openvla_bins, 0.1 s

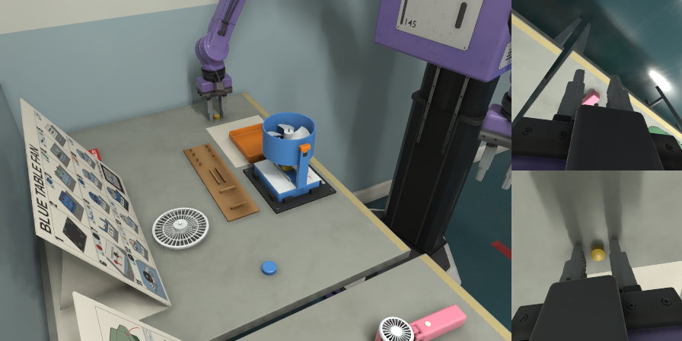R -122 -174 1292, 0 79 61, 89 -28 35, 33. L 424 9 743, 0 79 61, 83 34 -44, 32. Base. Camera 668, 0 -79 -61

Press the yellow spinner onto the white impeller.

128 128 128 128 128 128 89 128 128 128 128 128 128 86 128 128 128
